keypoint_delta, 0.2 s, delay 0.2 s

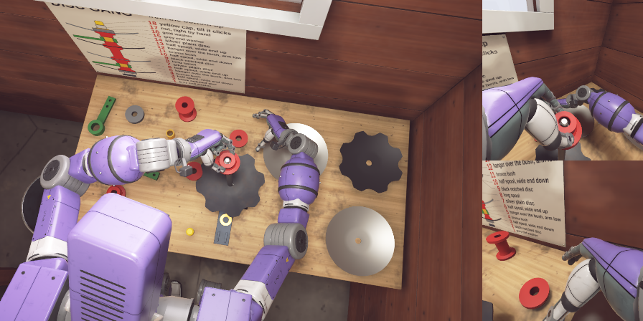R 60 1266 438, -57 82 -2, -3 0 100, 96, tips 15 -12 123, 24 106 124, 7 106 126, -10 40 66. L -35 987 265, 50 82 -28, -49 0 -87, 22, tips 14 -21 124, 14 -71 125, 6 -45 63, -10 -43 56. Base. Camera 1349, 0 97 26, 100 0 0

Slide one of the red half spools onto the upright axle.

R500500500t500500499i500500500m500500500r500500499 L500582500507500513493500488t503475493i504524493m500500500r500501500 B500500500
